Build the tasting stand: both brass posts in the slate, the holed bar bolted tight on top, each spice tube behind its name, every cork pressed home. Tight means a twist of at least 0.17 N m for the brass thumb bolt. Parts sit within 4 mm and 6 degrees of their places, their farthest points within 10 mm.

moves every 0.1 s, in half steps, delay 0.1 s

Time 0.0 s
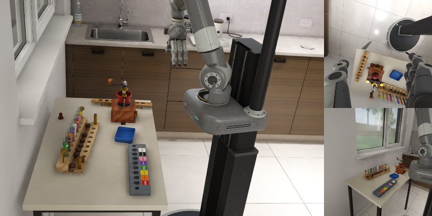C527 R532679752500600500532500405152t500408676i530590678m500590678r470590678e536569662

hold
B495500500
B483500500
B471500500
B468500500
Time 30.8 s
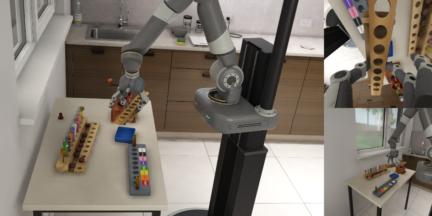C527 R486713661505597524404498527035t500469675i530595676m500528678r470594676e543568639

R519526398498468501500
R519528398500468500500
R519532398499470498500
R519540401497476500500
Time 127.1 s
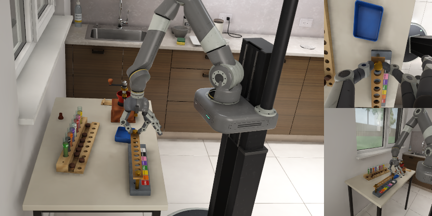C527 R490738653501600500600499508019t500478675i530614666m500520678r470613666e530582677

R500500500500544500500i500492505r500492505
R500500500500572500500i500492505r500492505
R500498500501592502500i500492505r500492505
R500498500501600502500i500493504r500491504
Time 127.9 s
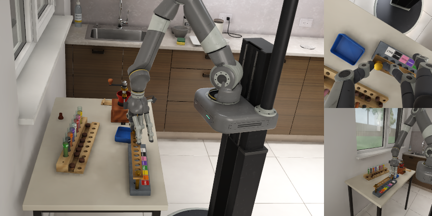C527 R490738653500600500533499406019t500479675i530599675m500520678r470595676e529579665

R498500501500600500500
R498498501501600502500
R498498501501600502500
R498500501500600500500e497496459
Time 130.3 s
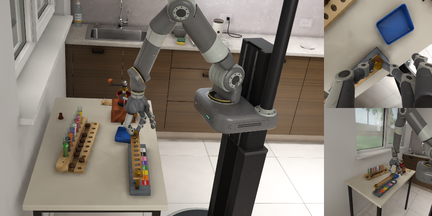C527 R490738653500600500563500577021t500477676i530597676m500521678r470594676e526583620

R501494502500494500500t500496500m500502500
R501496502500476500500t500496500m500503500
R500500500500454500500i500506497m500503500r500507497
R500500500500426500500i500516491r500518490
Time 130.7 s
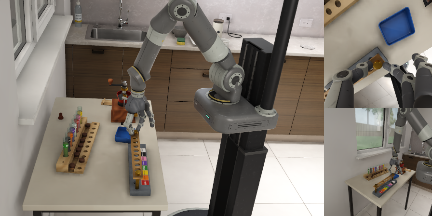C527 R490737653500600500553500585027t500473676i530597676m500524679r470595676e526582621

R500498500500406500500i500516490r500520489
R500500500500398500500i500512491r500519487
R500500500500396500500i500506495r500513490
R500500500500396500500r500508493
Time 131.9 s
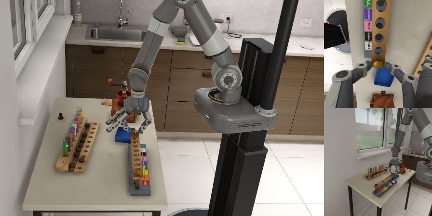C527 R490737653499600501402500480030t500472676i530623659m500525679r470625657e528577646

R500498500499398498500i500501499
R501500502500398500500
R500500500500398500500
R500500500500398500500
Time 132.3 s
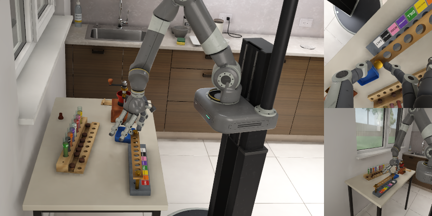C527 R490737653500600500455500411030t500472676i530625656m500525679r470625657e529577656

R500500500500398500500
R500500500500398500500
R500500500500398500500
R500500500500398500500
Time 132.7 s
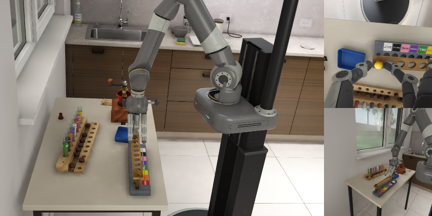C527 R490737653500600500523500403030t500472676i530625657m500525679r470625657e530577661

R500500500500398500500
R500500500500398500500
R500500500500398500500
R500500500500406500500
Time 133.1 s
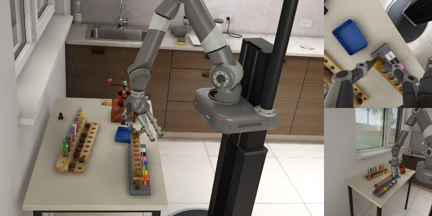C527 R490737653500600500590500457030t500472676i530625657m500525679r470625657e531579672

R500500500500418500500t500505500m500495500
R500502500500438500500t500506500m500494500
R500506500500458500500m500494500
R499504498500480500500t500506500m500499500
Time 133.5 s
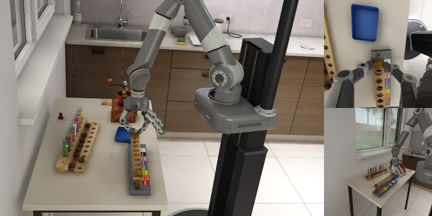C527 R490737654500600500600500503022t500476676i530625657m500522679r470625657e531581676

R500502500t500503499i500499501m500494498r500499501
Rt500506497i500496504m500487495r500496504
Rt500510496i500493506m500480492r500493506
Rt500511496i500491507r500491507
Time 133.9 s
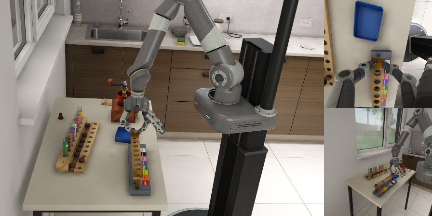C527 R490738654500600500600500508019t500478676i530623659m500520678r470622659e531581677

Rt500511496i500490508r500491507
R499500498500504500500i500494505r500494504
R499500498500522500500i500497502r500497502
R500500500500544500500i500498501
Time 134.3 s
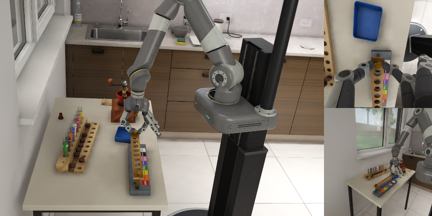C527 R490738654500600500600500504019t500478676i530610669m500520678r470607671e531581676

R500500500500570500500i500498501
R499500498500592500500i500496502
R499500498500600500500i500495503r500502498
R497498500500602500500i500495503
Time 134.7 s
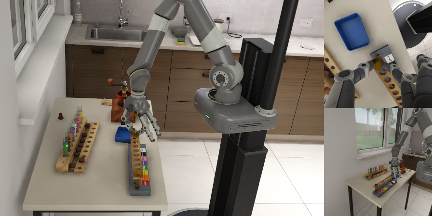C527 R490738653500600500585500448019t500478676i530606671m500520678r470605672e530580672

R497498500500602500500i500495503
R497500500500600500500
R497500500500600500500
R496498501500602500500
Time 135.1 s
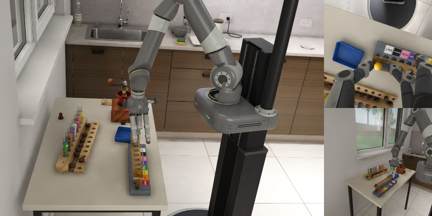C527 R491738653500600499524499403019t500478675i530601674m500520678r470602674e529579664

R497498503501602502500
R497500503501602502500
R497498503500600500500
R497498503500600500500
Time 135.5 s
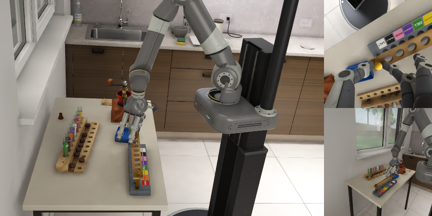C527 R491738653500600500448500414019t500478676i530601674m500520678r470602674e528577657

R497498503500602500500
R497498503500602500500
R498498504500602500500
R498498504500602500500
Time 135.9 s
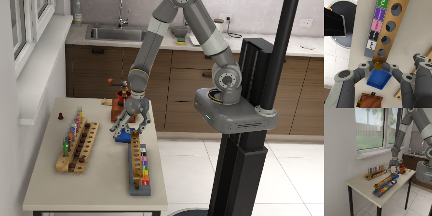C527 R490738653500600500403500476019t500478676i530601674m500520678r470602674e528577650

R498498504500602500500
R498498504500600500500
R501498504500600500500
R501498504502602499500
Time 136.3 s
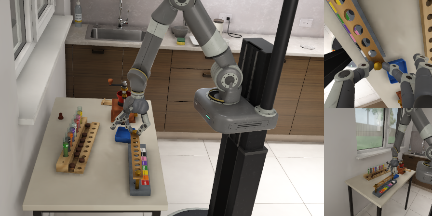C527 R490738653500600500414500551019t500478676i530601674m500520678r470602674e527578643

R501500504502602499500e497506450
R503498503500602500500
R503498503500602500500
R503500503500602500500
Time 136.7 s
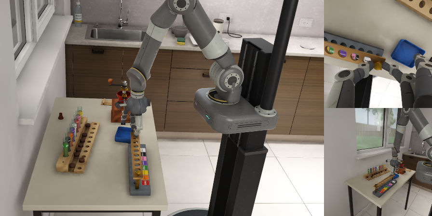C527 R490738653500600500486500599019t500477676i530601674m500519678r470602674e526579631

R501498502502600499500
R501498502502598499500
R503498500500580500500
R503498500501556502500t500509497m500487495r500505497
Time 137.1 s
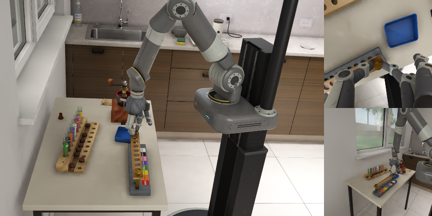C527 R490738653500600500554500584019t500478676i530601674m500519678r470602674e526582622

R500498500500526500500t500503499m500495499r500502499
Rt500499500m500501500r500501500
R500496500500498500500t500498500m500502500r500499500
R502494499500494500500t500497500m500503500
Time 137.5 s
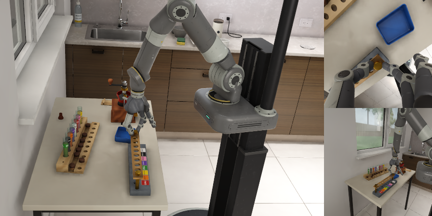C527 R490738653500600500563500577022t500476676i530601674m500521679r470602674e526583621

R503496500502476499500t500496500m500503500r500497502
R501498502502454499500t500497500i500504497r500501500
R498500501500426500500i500513492r500514491
R500500500498406501500i500518488r500512492
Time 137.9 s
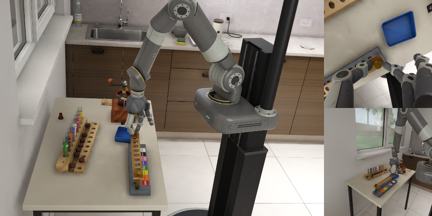C527 R490737653501600501541499591028t500473676i530603673m500524679r470602674e526581622

R500500500500398500500i500514490m500501500r500515489
R500500500500396500500i500510492r500507494
R499500498500396500500i500507494r500508493
R500498500500398500500i500505495r500508493
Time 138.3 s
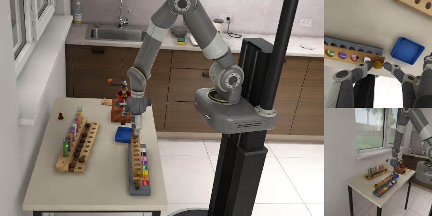C527 R490737653500600501464499593030t500472676i530620661m500525679r470617663e527579632

R501498502500398500500i500503497m500500499
R500500500500398500500
R500500500499398498500
R500500500499398498500
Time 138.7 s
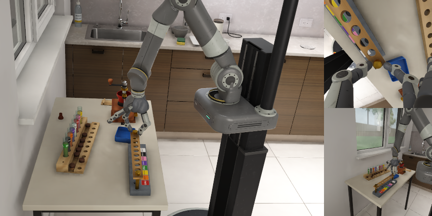C527 R490737653499600500408499539029t500472676i530624657m500525678r470624657e528577640

R500500500500398500500
R500500500500398500500
R501500502500398500500
R501500502500398500500
